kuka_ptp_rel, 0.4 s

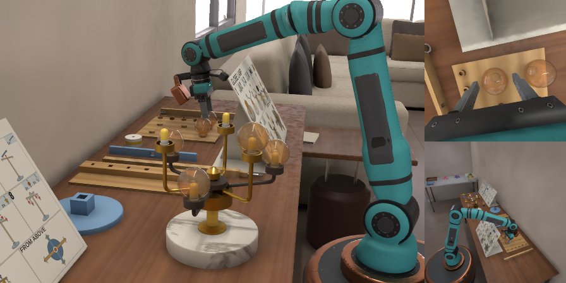R joints 4 11 99 -4 79 -20, 713 -66 58, -18 -5 -98, -29 96 0, 73. Base. Camera -48 1437 537, 42 -85 -32, -89 -45 2

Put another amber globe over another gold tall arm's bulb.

PTP_REL {A1 0.04, A2 0.10, A3 0.36, A4 -0.01, A5 -0.41, A6 -0.01}
